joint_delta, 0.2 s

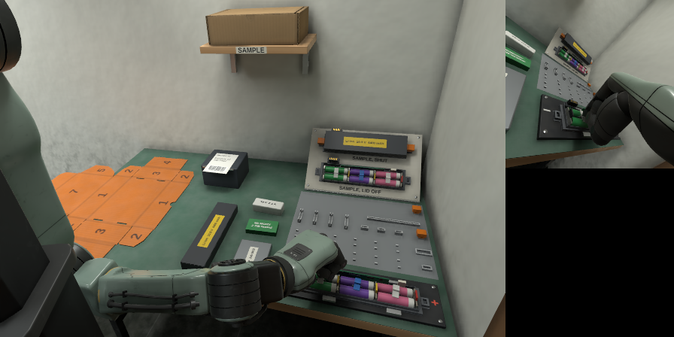R joints 112 -8 115 54 -70 -66, 99 -461 51, 21 -43 -88, 59 -66 46, 0, tips 27 52 97, 24 57 149, 8 53 90, -14 48 80. Torso joints 628. Base. Camera -344 -315 578, 86 -4 -51, -9 -99 -6

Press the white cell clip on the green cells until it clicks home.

R498498476504514481500t500501500i500500500m500500500r500500500
